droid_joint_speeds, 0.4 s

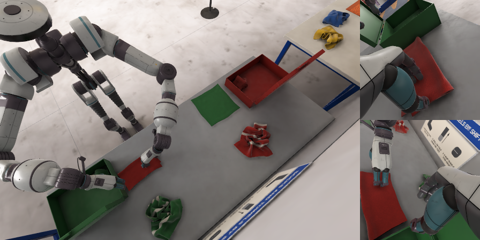R joints 90 48 -71 97 76 -59 3, 775 -147 1014, 0 0 -100, 71 70 0, 56, tips 21 20 154, 30 96 154, 6 96 154. L joints 79 35 -70 81 96 -63 -56, 735 70 848, 0 -2 -100, 0 100 -2, 45, tips 21 -25 153, 30 -90 154, 6 -91 154. Torso joints 500. Base. Camera 1099 145 1988, -38 20 -90, 59 80 -7

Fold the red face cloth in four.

[0.00, 0.00, 0.00, 0.00, 0.00, 0.00, 0.00, 0.53, 0.000, 0.000, 0.000, 0.000, 0.000, 0.000, 0.000, 0.000, 0.000, -0.01, -0.01, 0.00, -0.02, -0.01, 0.01, -0.02, 0.62, 0.000, -0.001, 0.003, 0.000, 0.000, 0.000, 0.000, 0.000, 0.000, 0.000, 0.000, 0.000, 0.000]
